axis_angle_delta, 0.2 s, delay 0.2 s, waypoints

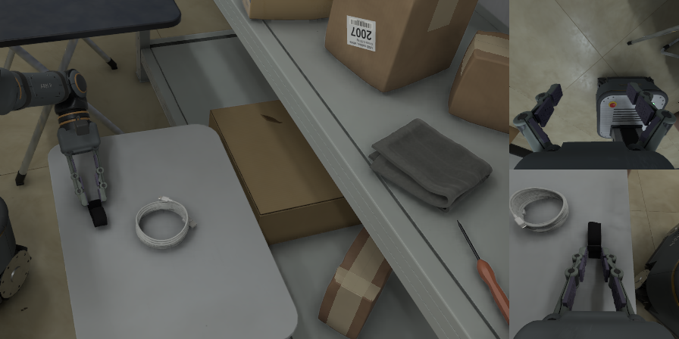R 270 -344 283, -57 -52 -64, -67 74 0, 24. L 422 217 499, 0 0 -100, 0 -100 0, 106. Camera -436 -813 1211, 70 14 -70, 31 -95 11

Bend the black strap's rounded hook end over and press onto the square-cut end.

right position: 0.3 0.3 -0.3; rotation: -0.69 0.70 0.17 2.9; gripper: 2.3
left position: 0.0 0.0 0.0
